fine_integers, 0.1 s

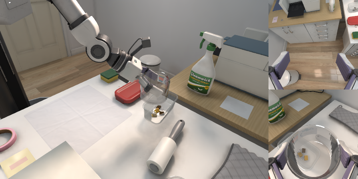R 761 -501 168, 84 -8 -54, -5 -100 6, 92. L 599 227 488, 65 -39 -65, -68 -69 -25, 96. Camera 642 -957 483, 7 81 -59, 100 -6 5
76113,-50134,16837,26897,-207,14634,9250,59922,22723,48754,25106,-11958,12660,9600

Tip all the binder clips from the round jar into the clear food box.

75949,-50322,16907,27153,-1087,14793,8689,59934,22736,48749,25100,-11952,12677,9600
